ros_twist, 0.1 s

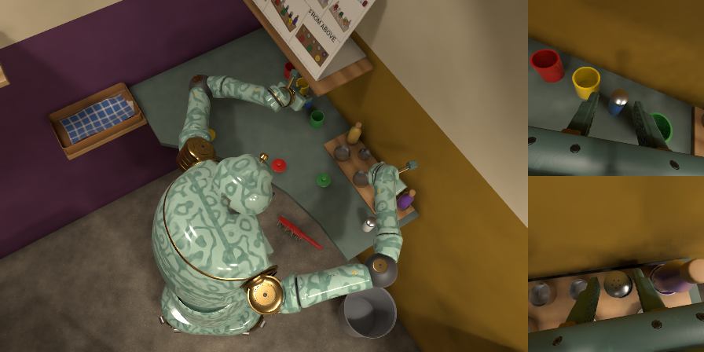R 704 -86 83, 55 7 -83, 14 -99 0, 46. L 592 351 101, 74 21 -64, 27 -96 -1, 47. Base. Camera -15 -384 1451, 22 34 -91, 88 -47 3

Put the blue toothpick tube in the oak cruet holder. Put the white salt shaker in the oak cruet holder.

right_twist: {linear: {x: -0.019, y: 0.004, z: 0.045}, angular: {x: 0.00, y: 0.00, z: 0.00}}
right_gripper: {position: 0.046}
left_twist: {linear: {x: 0.000, y: 0.000, z: 0.000}, angular: {x: 0.00, y: 0.00, z: 0.00}}
left_gripper: {position: 0.047}
cmd_vel: {linear: {x: 0.000, y: 0.000}, angular: {z: 0.00}}
